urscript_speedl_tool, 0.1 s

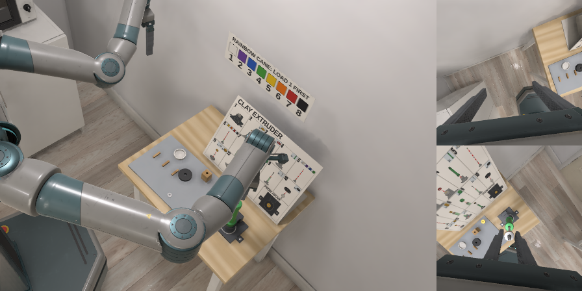R 230 1149 645, 0 100 0, -9 0 -100, 32. L -152 1124 1270, 0 100 0, 52 0 -85, 128. Base. Camera 1434, 11 81 58, 99 -13 0

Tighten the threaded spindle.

speedl(in_tool([0.000, 0.000, 0.008, 0.00, 0.00, -0.34]), a=5) # right
rq_move(192) # right
speedl(in_tool([0.000, 0.000, 0.000, 0.00, 0.00, 0.00]), a=5) # left
rq_move(0) # left
set_base([0.000, 0.000, 0.00])
